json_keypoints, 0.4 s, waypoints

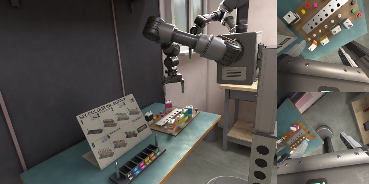R 420 -280 431, 0 -1 -100, -42 -91 0, 110. L 397 194 248, -2 -3 -100, -77 -64 4, 110. Base. Camera -133 1209 606, 61 -74 -28, -78 -61 -10
{"right": {"points": [420.2, -279.6, 551.1, 447.6, -221.3, 430.8, 392.8, -339.2, 431.4]}, "left": {"points": [399.5, 197.6, 368.2, 347.3, 151.8, 250.7, 446.9, 235.3, 245.8]}, "base": [0.0, 0.0, 0.000]}

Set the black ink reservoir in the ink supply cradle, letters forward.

{"right": {"points": [420.1, -279.2, 551.2, 447.5, -220.9, 430.9, 392.7, -338.8, 431.5]}, "left": {"points": [399.8, 200.0, 371.1, 349.8, 158.4, 251.1, 450.2, 241.0, 251.2]}, "base": [0.2, 0.0, 0.001]}
